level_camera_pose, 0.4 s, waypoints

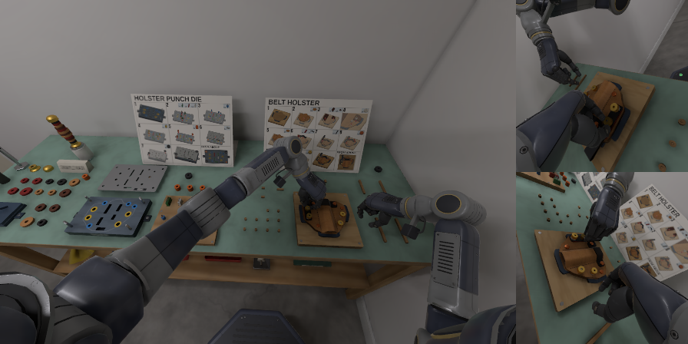R 352 570 301, -1 100 0, -57 0 82, 12, tips 15 28 124, 15 65 125, 7 43 74, -10 40 66, -22 39 59. L 177 590 368, 0 100 0, -86 0 52, 1, tips 16 -36 123, 16 -61 125, 7 -44 65, -10 -40 58, -21 -40 53. Base. Head 3 48. Camera 640, 0 75 67, 100 0 0
R588643325499600500443500582012t500500500i500500500m500500500r500500500l500500500 L544648342500600500414500552001t500500500i500500500m500500500r500500500l500500500 B500500500 E500500

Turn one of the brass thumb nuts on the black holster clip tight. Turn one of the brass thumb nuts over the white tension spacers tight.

R588642325499600500443500582011r500500499l501500500 L544648341500600500416500554000t499491497i502511496m500499498r500499499l500499498 E501500
